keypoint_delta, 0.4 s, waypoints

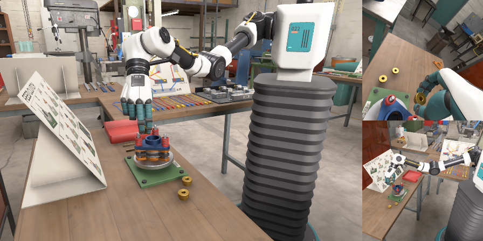R -94 221 588, 1 100 0, 11 0 -99, 20, tips 15 28 124, 24 63 125, 6 63 125, -10 43 56, -22 42 51. Base. Camera 373, 0 33 95, 100 -1 0

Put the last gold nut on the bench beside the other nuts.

R562583432512500484488500515t501520494i499491497m499489495r500500500l501499501 B500500500
